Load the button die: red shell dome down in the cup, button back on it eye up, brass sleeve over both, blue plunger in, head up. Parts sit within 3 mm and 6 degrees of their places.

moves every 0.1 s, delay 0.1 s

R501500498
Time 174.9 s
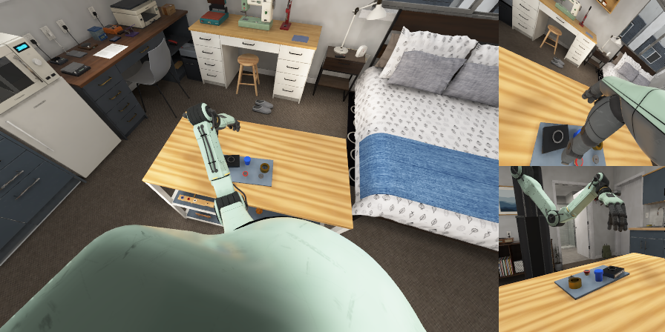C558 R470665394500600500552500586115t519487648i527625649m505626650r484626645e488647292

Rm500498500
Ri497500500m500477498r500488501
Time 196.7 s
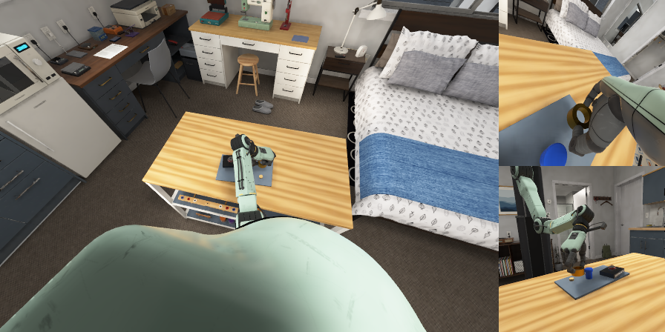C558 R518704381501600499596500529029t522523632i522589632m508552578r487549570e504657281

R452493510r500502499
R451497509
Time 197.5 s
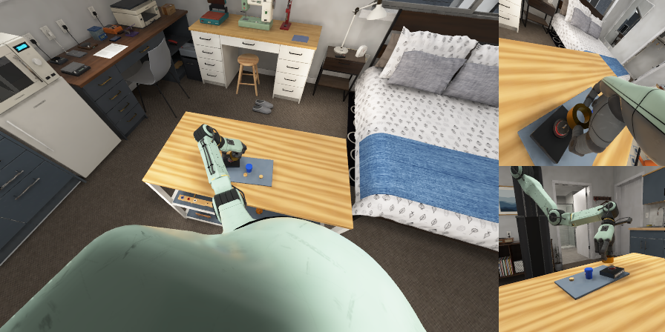C558 R479701389501600498596499529029t522523632i522589632m508553576r487552568e486645294

R495502498
hold
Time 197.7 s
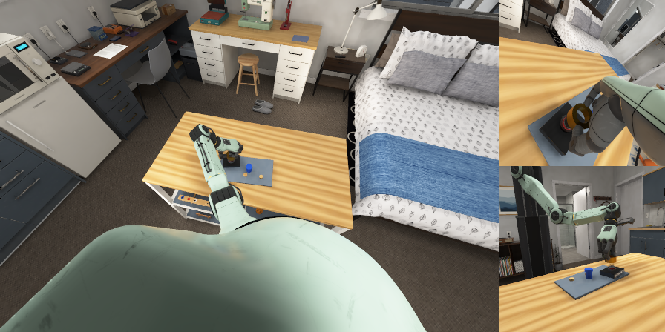C558 R476702390501600498596499529029t522523632i522589632m508553576r487552568e484643296

R501499498
hold
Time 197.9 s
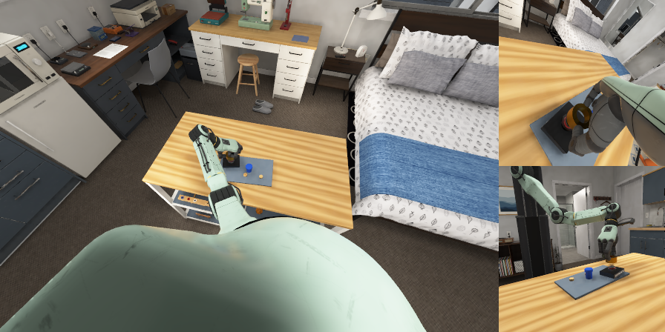C558 R475702390501600499596500529029t522523632i522589632m508553576r487552568e484643296

R501500498
R500504499
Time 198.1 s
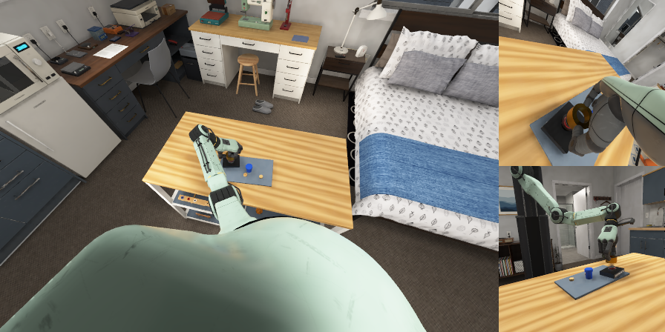C558 R475702390501600499596500529029t522523632i522589632m508553576r487552568e484643296

R500509500
R501512499
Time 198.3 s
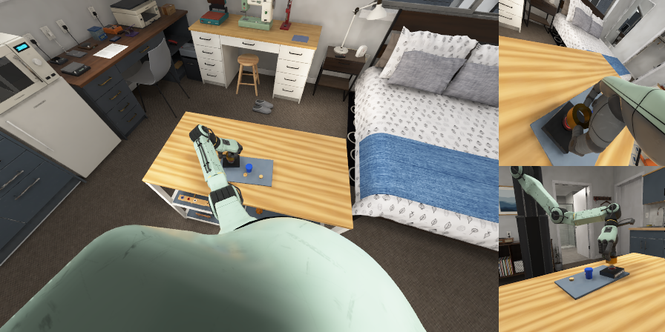C558 R475703390501600499596500529029t522523632i522589632m508553576r487552568e484643296

R501512498
R501509497
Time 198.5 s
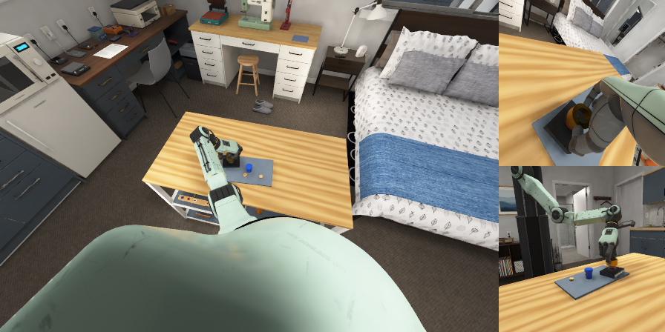C558 R475706391501600498596500529029t522523632i522589632m508553576r487552568e484642297

R501505497
R501504497
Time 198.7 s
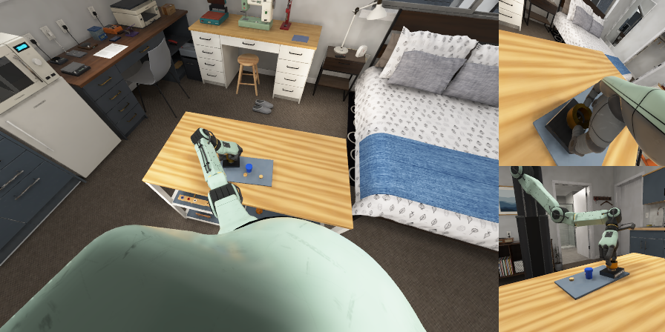C558 R475709391501600498596500529029t522523632i522589632m508553576r487552568e484642297

R501504498
R501503497
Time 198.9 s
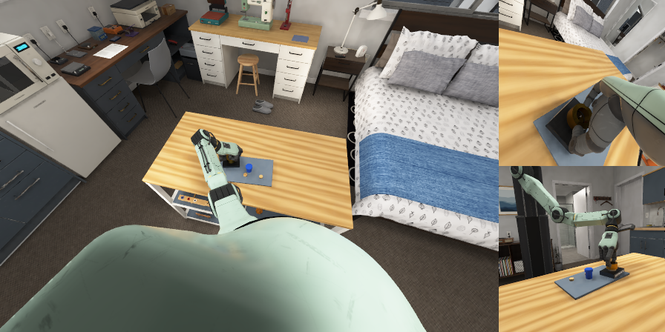C558 R475710391501600499596500529029t522523632i522589632m508553576r487552568e483642297

R501503497
hold
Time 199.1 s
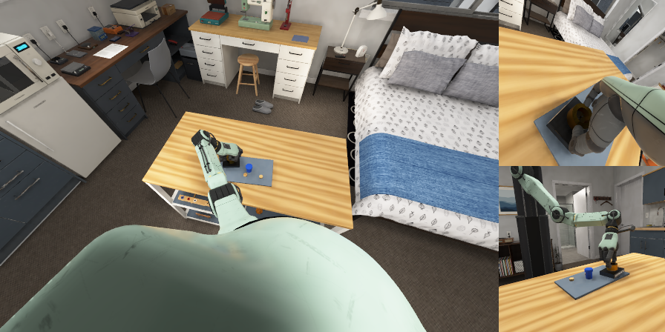C558 R475711390501600498596500529029t522523632i522589632m508553576r487552568e483642297

hold
R501500497t500506498i501494498
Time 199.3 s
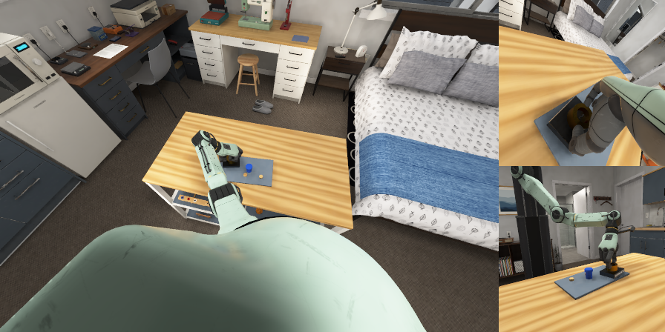C558 R475712391501600499596500529029t522523632i522589632m508553576r487552568e483642297

Rt500502500i500498500
Rt500500501i500500501
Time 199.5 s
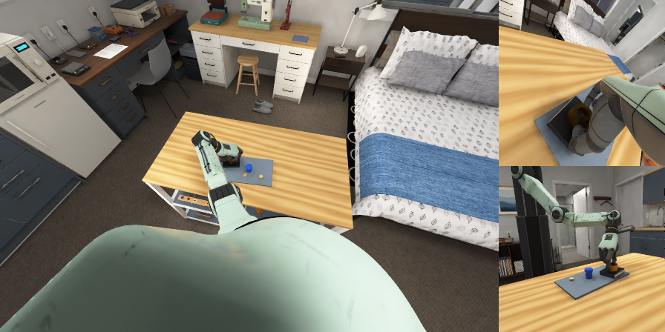C558 R475712391501600499596500529029t521523631i522589632m508553576r487552568e483642297

Rt500499502i500500502
Rt499499503i499501503
Rt498500502i499501503
R501499498t498497506i499503506
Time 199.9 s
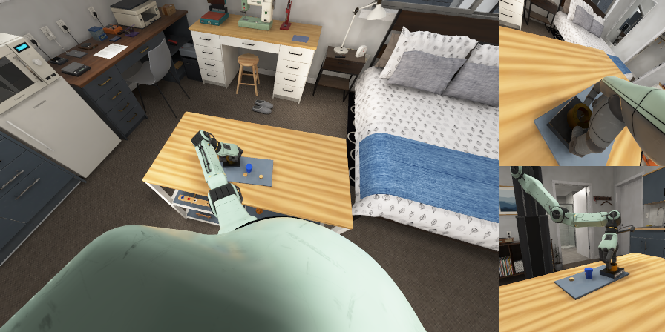C558 R475712391501600499596500529032t521522633i522591634m508553576r487552568e483642297

Rt497496508i499503507
Rt499498505i499502505m500500501r500500501
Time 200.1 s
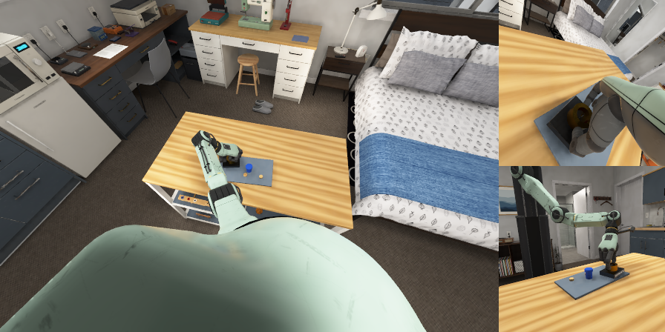C558 R475712391501600499596500529033t520521635i521592636m508553576r487552568e483642297

Rt499499501i499501501m500499506r500498505
Rt502501495i500500497m500499513r500496512
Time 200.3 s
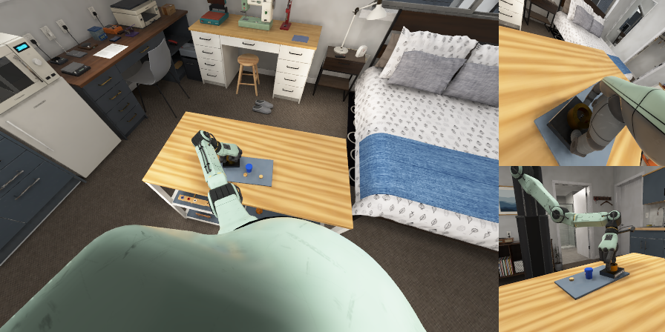C558 R475712391501600499596500529037t518518641i520595641m508553576r487552568e483642297

R501494498t503503489i501497492
R501488498i502496492r500499507
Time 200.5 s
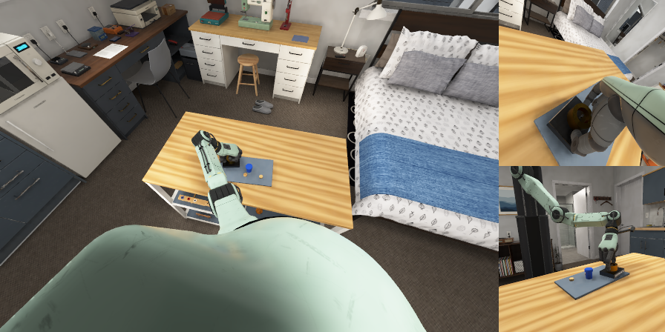C558 R475712391501600499596500529036t519519639i520595640m508552582r487550573e483642297

R502481497500499500500t501503494
R506477494t500502501i500498500r500500499
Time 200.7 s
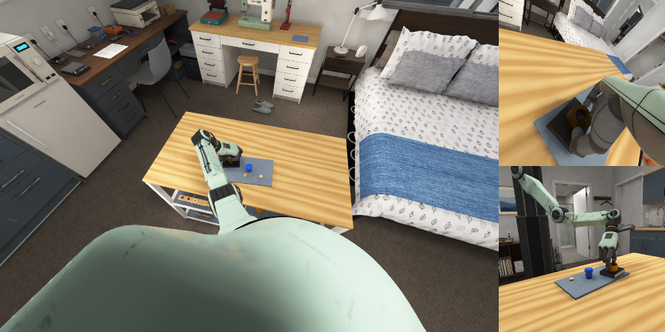C558 R475710391501600499596500529032t521521632i521592634m508552589r487548579e484642297

R520484487t500500499i500499498r499500500
R534493480t500501501i500498499r500500499
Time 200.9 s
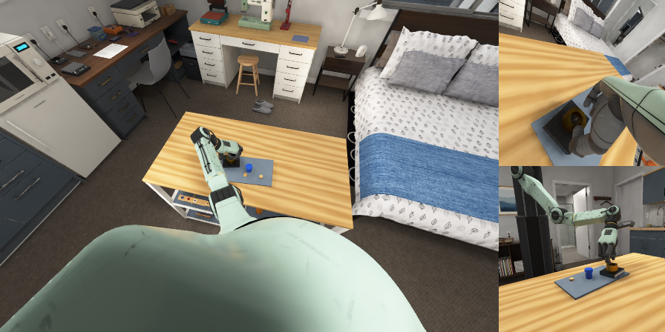C558 R476705390501600499595500530030t521522630i522590633m508552589r487548580e485644295

R542499476t500504500i501495498m500500497r500501498
R541500476t500500499i500501499m500500501r500500501
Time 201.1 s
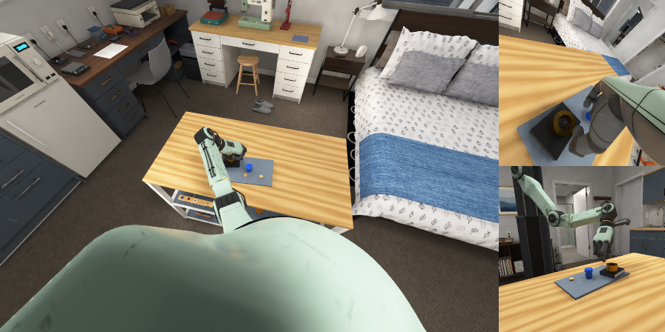C558 R483703386501600499595500530029t521523630i522589632m508552589r486548579e489649290

R536501478500500500500t501499498m500500501r500500501
R529501482
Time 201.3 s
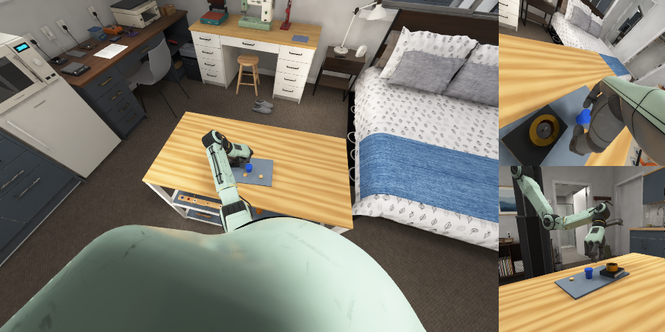C558 R492703381500600499595500530026t521525631i522587631m508552588r486549578e494653285

R520503488
R513506492
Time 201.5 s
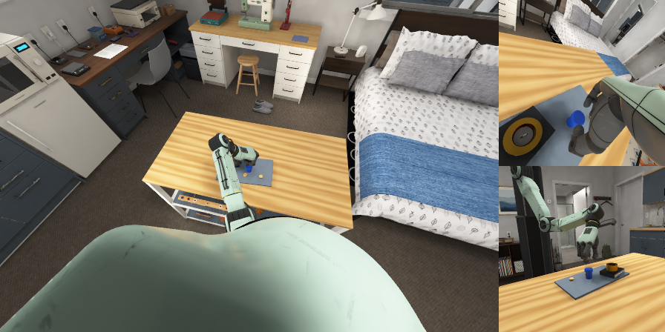C558 R499703378500600499595500531029t522523629i522590631m508552590r486548580e497656280

R506505495
hold
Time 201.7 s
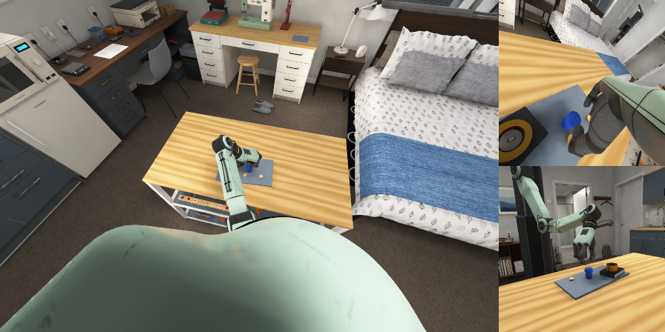C558 R501704376500600499595500531030t522523629i522590631m508552590r486548580e499657278

hold
R500506500500499500500t500501500i500499500
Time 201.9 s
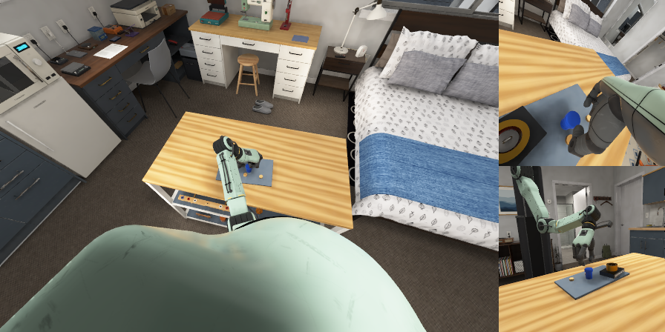C558 R502704376500600499595500530030t522523629i522590631m508552590r486548580e499658278

R500513502t500502500i501498500m500500499
R500516501t500501500i500499500m499500500
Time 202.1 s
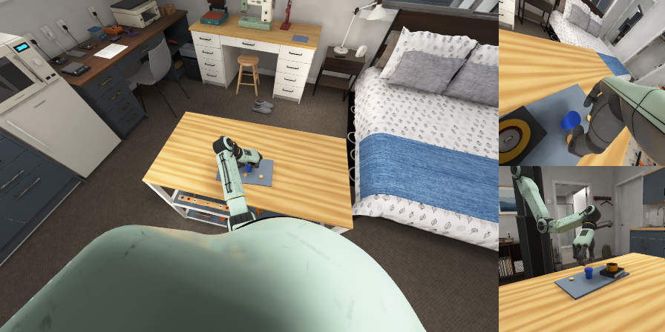C558 R502705376500600499595500531030t522523629i522590631m508552590r486548580e499658278

R500516499t500501500i500498499m500500499
R500513498t500499500i500500499m500500501
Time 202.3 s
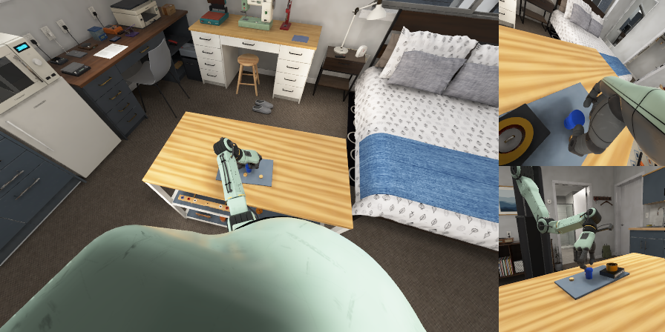C558 R502709377500600498595500531028t522524629i522589631m508552589r486548580e499657279

R500510498
R501506498
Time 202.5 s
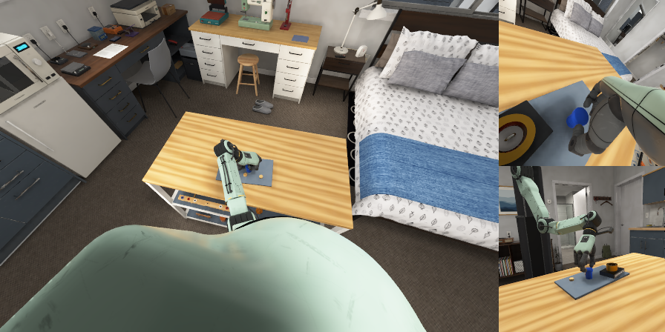C558 R502712377500600498595500531027t522524629i522588630m508552589r486548580e499658278

R501504498
hold
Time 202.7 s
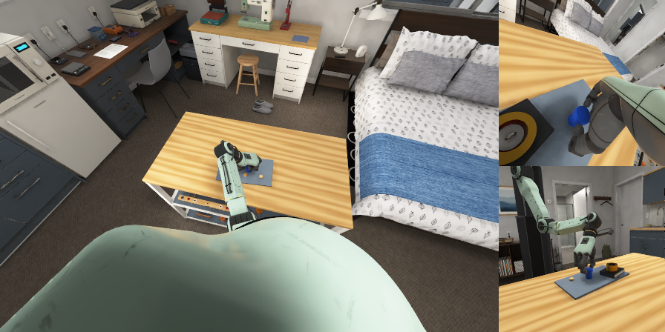C558 R502714377500600498595500531028t522523629i522589630m508552590r486548580e499658278

hold
Rt500501500i500499501
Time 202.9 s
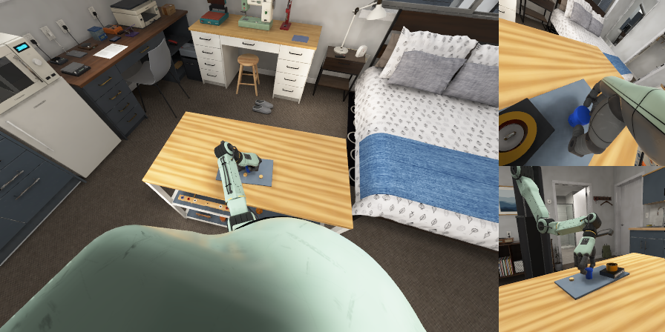C558 R502714377500600499595500531028t522523629i522589630m508552590r486548580e499658278

Rt500504500i500496501
hold
Rt500505500i500495500
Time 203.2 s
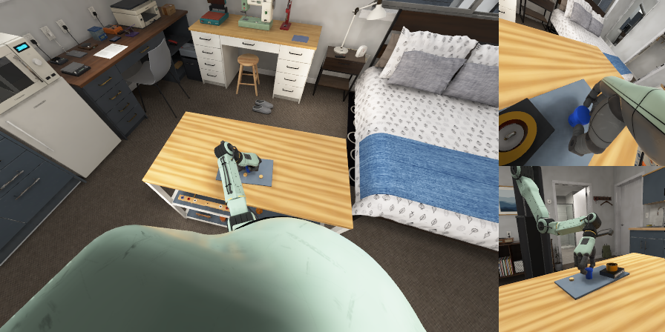C558 R502714377500600499595500531025t522525629i522587631m508552590r486548580e499658278

Rt500504500i501495500
Ri501495500
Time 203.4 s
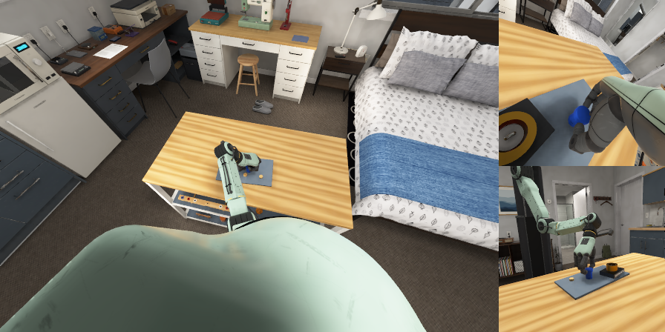C558 R502714377500600499595500531022t522528629i522584631m508552590r486548580e499658278

Rt500499499i500499499
Rt500501498i500497498m500500498r500500498
